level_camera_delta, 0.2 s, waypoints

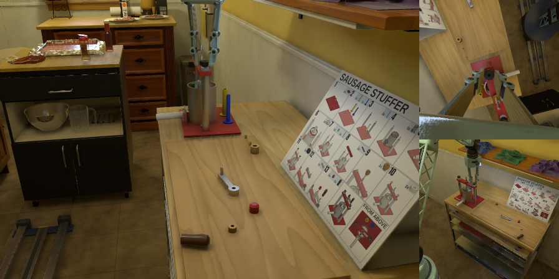R -16 251 1180, 0 100 0, -96 0 29, 31. Base. Camera 1378, 0 41 91, 100 1 0

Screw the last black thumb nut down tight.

R500500500500542500469
